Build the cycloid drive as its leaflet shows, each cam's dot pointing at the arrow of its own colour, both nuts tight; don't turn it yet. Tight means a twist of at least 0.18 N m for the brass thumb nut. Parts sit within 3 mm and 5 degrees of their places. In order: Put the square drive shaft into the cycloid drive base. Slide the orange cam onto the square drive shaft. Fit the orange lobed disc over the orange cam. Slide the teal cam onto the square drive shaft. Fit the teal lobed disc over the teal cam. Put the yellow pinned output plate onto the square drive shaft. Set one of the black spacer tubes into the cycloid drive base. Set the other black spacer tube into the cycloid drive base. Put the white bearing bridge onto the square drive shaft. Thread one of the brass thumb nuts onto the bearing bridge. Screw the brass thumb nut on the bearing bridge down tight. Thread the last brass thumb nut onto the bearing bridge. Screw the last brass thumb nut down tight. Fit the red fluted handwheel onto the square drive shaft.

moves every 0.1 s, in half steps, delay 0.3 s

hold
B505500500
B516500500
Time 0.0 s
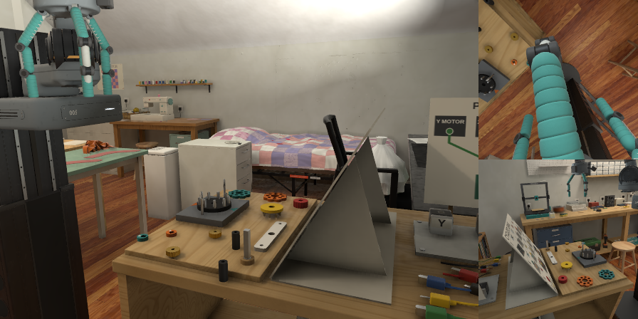C512 R430504410500600500459500409128e409409462

B525500500
B525500501
B515500501
hold
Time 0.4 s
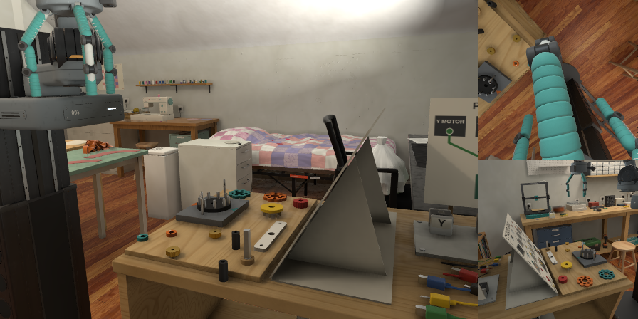C512 R435504408500600499459500409128e414409459

hold
hold
hold
hold
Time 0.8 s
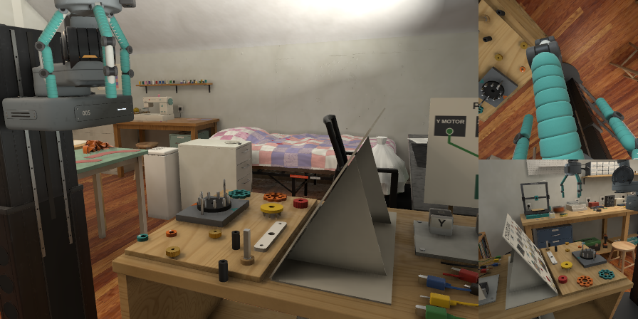C512 R439504407500600500459500409128e418409458

hold
hold
hold
hold
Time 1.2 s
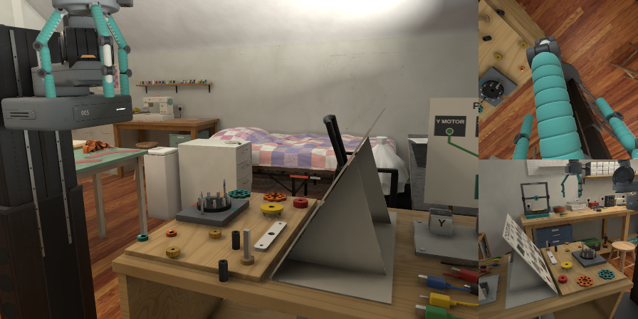C512 R439504407500600500459500409128e418409458

hold
R500504500
R500516500e500516500
R500528500e500532502
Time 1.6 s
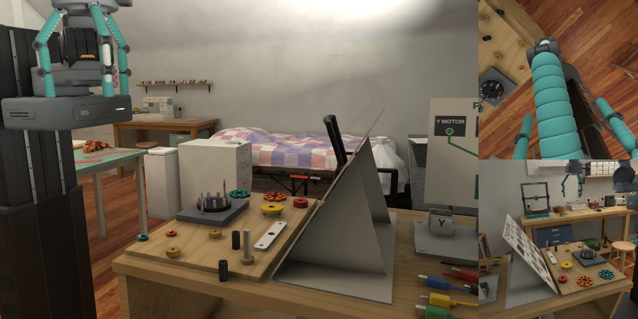C512 R439504407500600500459500409128e418409458

R500538500e500540502
R500548500e500540498
R500552500e502540496
R500544500e500540498
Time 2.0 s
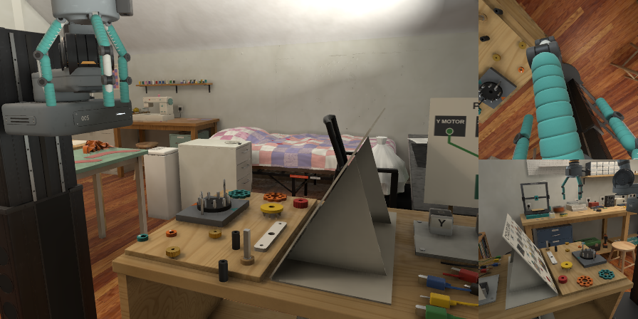C512 R439510407500600500459500409128e418415458

R500538500e500540502
R498538500e500540502
R500540500e500540500
R500542500e500540500
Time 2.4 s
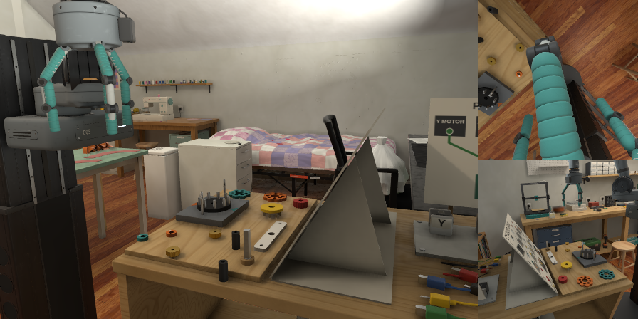C512 R439520407500600500459500409128e418424457

R500540500e500540500
R500538500e500540500
R500538500e500540500
R500538500e500540500
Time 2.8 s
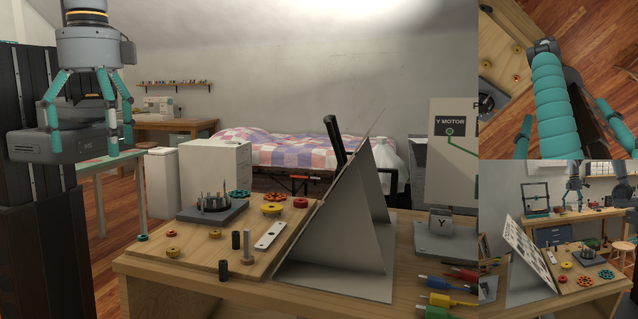C512 R439530407500600500459500409128e418433457

R500538500e498540500
R500538500e498540502
R500532500e498540504
R500520500e498532504
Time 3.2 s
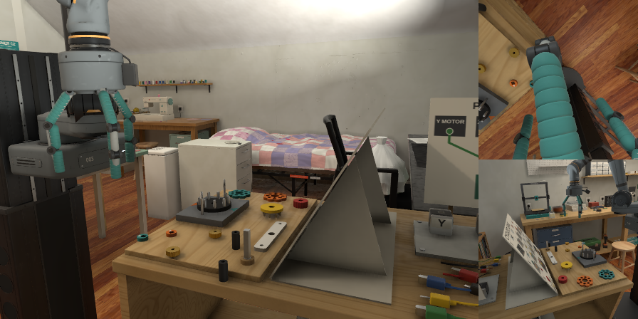C512 R439538407500600500459500409128e418442457

R500508500
hold
hold
hold
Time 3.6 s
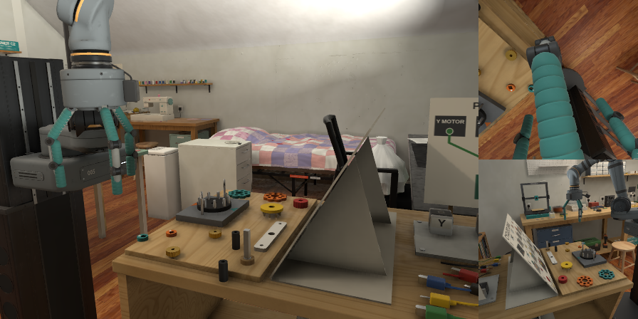C512 R439543407500600500459500409128e418448458

hold
R510502501500500500495
R522502500500500500479
R540504497
R560506496500498500460
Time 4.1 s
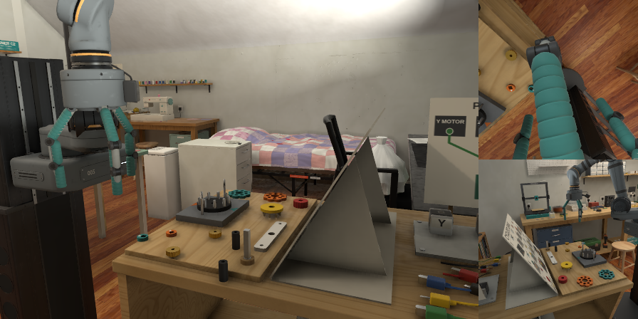C512 R439543407500600500459500409128e418448458

R581508494
R595510493500498500460
R603512493500498500461
R605514493498498498460
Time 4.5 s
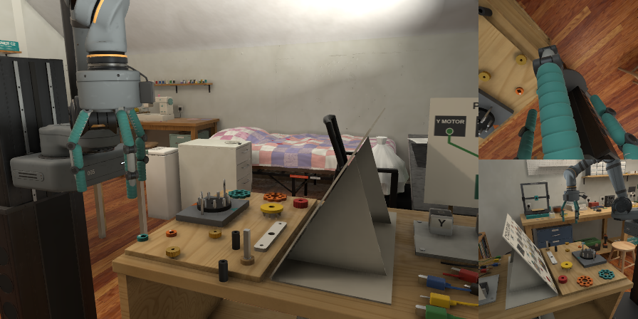C512 R450544406500600500460500409101e425451454

R605512493498498498460
R605512493498496498464
R603512491
R599512491
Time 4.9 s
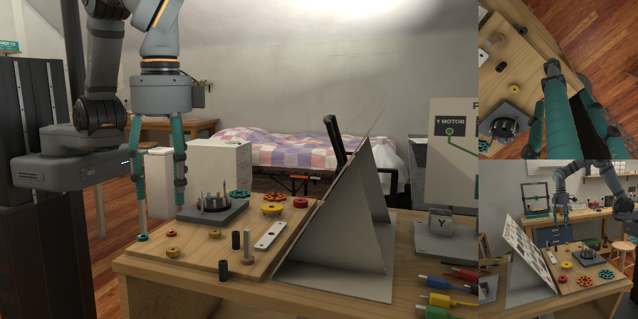C512 R472547404499600500461500408065e440458448

R587510492500498496500
R571508493
R546504495
R526502496498498498500
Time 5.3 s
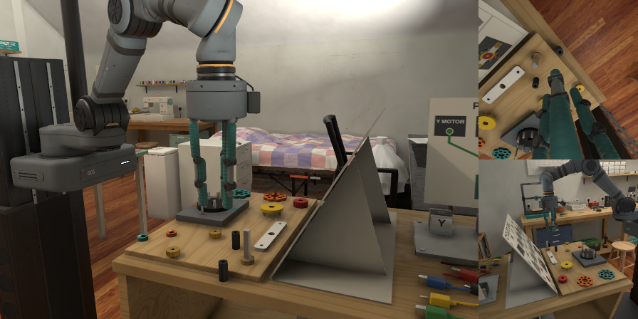C512 R494549403499600500462500407034e454469442

R512500497
R504500498
hold
hold
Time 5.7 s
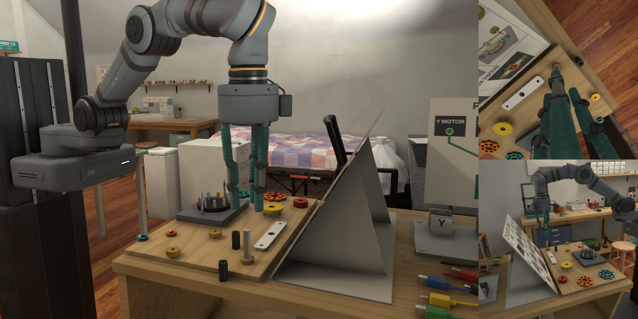C512 R504550402500600500463500407034e459475440

R498504500500502500500
R494512500500504500500
R492520499500506500500
R490524501500506500500
